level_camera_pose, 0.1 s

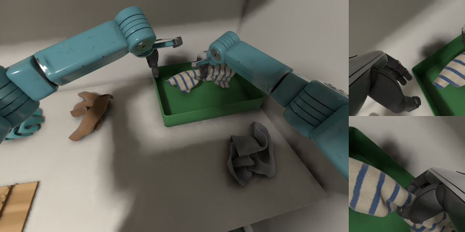R 112 441 569, -1 100 8, -14 -8 99, 11, tips 14 35 124, 22 60 124, 4 62 125. L -66 347 482, 14 98 11, 25 7 -96, 37, tips 15 -21 124, 21 -73 125, 4 -73 125. Base. Head 0 52. Camera 520, 0 78 62, 100 0 0
R528610392499600508486492599011t500500500i500500500m500500500 L483587371514598511525507404037t500500500i500500500m500500500 B500500500 E500500

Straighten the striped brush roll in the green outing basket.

R528612391500600506487494599000t504523491i499485494m500494498 L483587370514598511525507404037
